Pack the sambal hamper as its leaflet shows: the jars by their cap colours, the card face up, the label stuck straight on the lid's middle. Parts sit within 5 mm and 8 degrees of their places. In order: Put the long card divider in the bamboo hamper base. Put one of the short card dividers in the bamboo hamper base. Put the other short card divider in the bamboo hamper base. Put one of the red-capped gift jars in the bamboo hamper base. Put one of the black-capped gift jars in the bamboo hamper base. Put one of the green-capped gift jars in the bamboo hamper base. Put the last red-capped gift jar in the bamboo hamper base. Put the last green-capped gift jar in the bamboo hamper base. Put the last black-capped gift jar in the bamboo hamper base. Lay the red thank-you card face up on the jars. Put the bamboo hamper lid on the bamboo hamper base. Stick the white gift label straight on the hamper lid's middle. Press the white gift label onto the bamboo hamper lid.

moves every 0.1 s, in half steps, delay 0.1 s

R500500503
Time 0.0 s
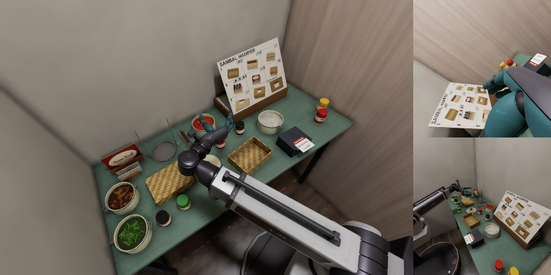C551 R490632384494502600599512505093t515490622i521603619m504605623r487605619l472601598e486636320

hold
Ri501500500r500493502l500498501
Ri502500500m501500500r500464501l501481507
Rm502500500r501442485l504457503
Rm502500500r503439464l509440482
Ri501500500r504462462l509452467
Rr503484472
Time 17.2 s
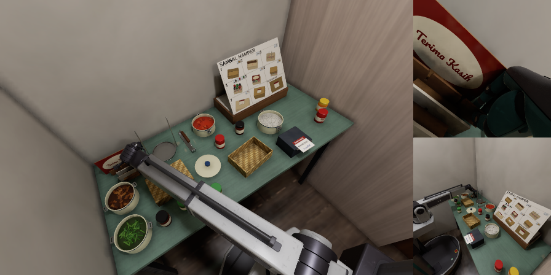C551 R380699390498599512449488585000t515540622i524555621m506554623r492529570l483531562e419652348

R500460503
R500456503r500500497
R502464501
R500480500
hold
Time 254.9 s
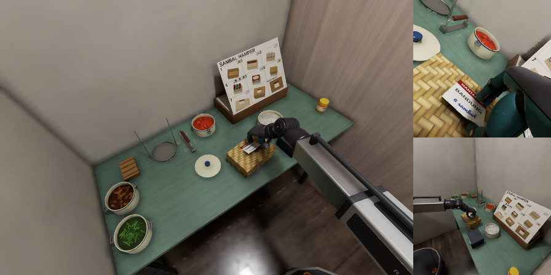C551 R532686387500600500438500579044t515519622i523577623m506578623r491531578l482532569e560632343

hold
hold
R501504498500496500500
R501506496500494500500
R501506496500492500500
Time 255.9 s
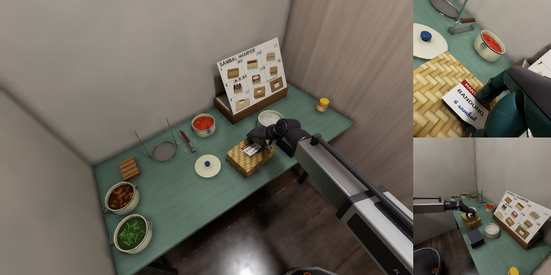C551 R533688385500600500431500573046t514517622i523578623m506578623r491531578l482532570e562634343

hold
R500502500500498500500
hold
hold
R498500499500498500500
R498502499498496499500
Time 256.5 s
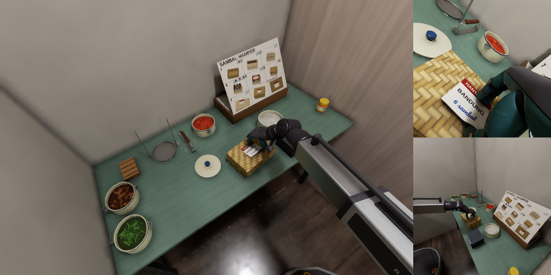C551 R533689384501600500429500570046t514517622i523578623m506578623r491531578l482532570e562635344

R497502500498494499500
R497502500498494499500
R497500500498494499500
R497502500498496499500
R497504500497498498500
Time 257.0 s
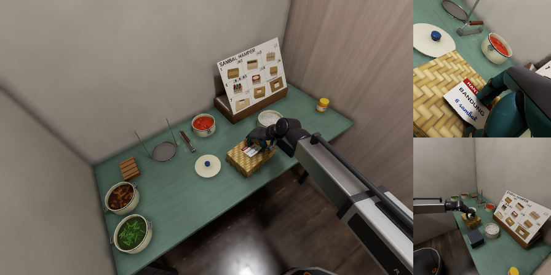C551 R533689384501600499426502567046t514517622i523578623m506578623r491531578l482532570e562635345

R499506502495498493500
R499508502495500493500t501500500
R499510502495500493500
hold
R500512500
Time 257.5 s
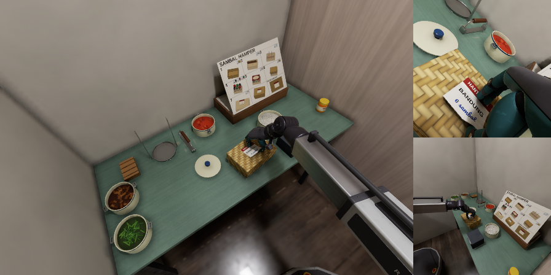C551 R533689384505600496425506566046t515517622i523578623m506578622r491531578l482532570e560634347

R500512500497500498500
hold
hold
Rt501500499
Rt501498499i501502499m500503501
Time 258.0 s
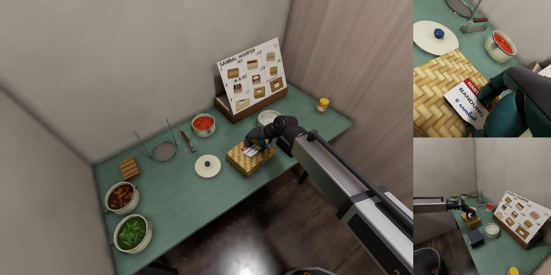C551 R532689384505600496425507566046t515517622i523578623m506578622r491531578l482532570e560634347

R501512498
R502512497t500496500i501504499m500505501
R505512497i500503501m500506502
R505512497t499497501i500503501m500507502
Rt500497501i499502501m500508502
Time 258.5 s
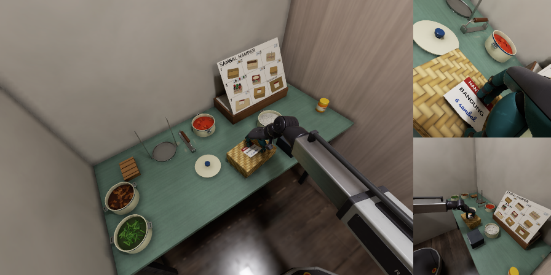C551 R533689384506600496425507566052t515514621i524582622m506580622r491531578l482532570e561634347

R504512498i499502500m500508501
R505512497t500497500i500503500m500510501
Ri500502500
R502514497t500496500i500503500m500510501
R502514497t500498500
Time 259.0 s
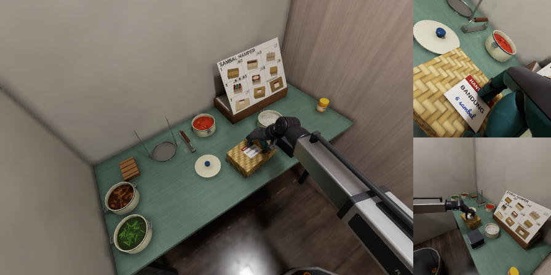C551 R534689383506600496425507566061t515510622i524586623m506586623r491531578l482532570e562634346

R504512498t500496500i500504500m500512501
R504512498
Rm500511501
Rm500510500
R499514502
